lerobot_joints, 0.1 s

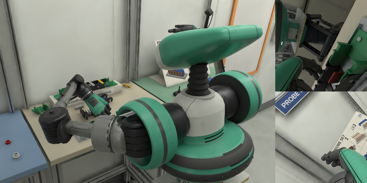R joints 48 42 11 140 32 -94 114, 476 -288 1298, 85 52 -10, 52 -86 -5, 96, tips 15 -12 123, 21 106 124, 4 106 125, -13 107 122, -28 104 102. L joints 84 35 -78 74 125 -103 -148, 469 94 917, -1 -54 -84, 100 -2 0, 57, tips 15 -10 124, 24 -82 125, 6 -82 126, -10 -43 56, -22 -41 51. Torso joints 231. Base. Camera -386 555 1562, 72 -53 -45, -58 -81 4
{"right_j1.pos": 48.1, "right_j2.pos": 42.2, "right_j3.pos": 11.3, "right_j4.pos": 139.8, "right_j5.pos": 32.4, "right_j6.pos": -94.3, "right_j7.pos": 114.3, "right_grip.pos": 100, "right_thumb_x.pos": 14.9, "right_thumb_y.pos": -12.0, "right_thumb_z.pos": 123.1, "right_index_x.pos": 21.1, "right_index_y.pos": 105.6, "right_index_z.pos": 124.2, "right_middle_x.pos": 3.9, "right_middle_y.pos": 106.3, "right_middle_z.pos": 125.3, "right_ring_x.pos": -12.6, "right_ring_y.pos": 106.7, "right_ring_z.pos": 121.6, "right_little_x.pos": -28.1, "right_little_y.pos": 104.4, "right_little_z.pos": 102.2, "left_j1.pos": 83.8, "left_j2.pos": 35.0, "left_j3.pos": -77.8, "left_j4.pos": 74.5, "left_j5.pos": 124.6, "left_j6.pos": -103.0, "left_j7.pos": -148.2, "left_grip.pos": 60, "left_thumb_x.pos": 15.0, "left_thumb_y.pos": -10.2, "left_thumb_z.pos": 124.4, "left_index_x.pos": 23.9, "left_index_y.pos": -82.4, "left_index_z.pos": 125.4, "left_middle_x.pos": 6.2, "left_middle_y.pos": -82.4, "left_middle_z.pos": 125.6, "left_ring_x.pos": -10.0, "left_ring_y.pos": -42.9, "left_ring_z.pos": 55.9, "left_little_x.pos": -21.9, "left_little_y.pos": -41.1, "left_little_z.pos": 50.9, "t1.pos": 231.3, "forward.pos": 0.0, "left.pos": 0.0, "turn_left.pos": 0.0}

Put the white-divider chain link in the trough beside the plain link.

{"right_j1.pos": 48.1, "right_j2.pos": 42.2, "right_j3.pos": 11.3, "right_j4.pos": 139.8, "right_j5.pos": 32.4, "right_j6.pos": -94.3, "right_j7.pos": 114.3, "right_grip.pos": 100, "right_thumb_x.pos": 14.9, "right_thumb_y.pos": -12.0, "right_thumb_z.pos": 123.1, "right_index_x.pos": 21.1, "right_index_y.pos": 105.6, "right_index_z.pos": 124.3, "right_middle_x.pos": 3.9, "right_middle_y.pos": 106.3, "right_middle_z.pos": 125.3, "right_ring_x.pos": -12.6, "right_ring_y.pos": 106.7, "right_ring_z.pos": 121.6, "right_little_x.pos": -28.1, "right_little_y.pos": 104.3, "right_little_z.pos": 102.2, "left_j1.pos": 83.7, "left_j2.pos": 35.0, "left_j3.pos": -77.8, "left_j4.pos": 74.5, "left_j5.pos": 124.6, "left_j6.pos": -103.0, "left_j7.pos": -148.2, "left_grip.pos": 73, "left_thumb_x.pos": 15.0, "left_thumb_y.pos": -4.2, "left_thumb_z.pos": 124.4, "left_index_x.pos": 23.9, "left_index_y.pos": -88.4, "left_index_z.pos": 125.4, "left_middle_x.pos": 6.1, "left_middle_y.pos": -90.0, "left_middle_z.pos": 125.6, "left_ring_x.pos": -10.0, "left_ring_y.pos": -40.9, "left_ring_z.pos": 61.9, "left_little_x.pos": -20.9, "left_little_y.pos": -39.1, "left_little_z.pos": 56.0, "t1.pos": 231.3, "forward.pos": 0.0, "left.pos": 0.0, "turn_left.pos": 0.0}
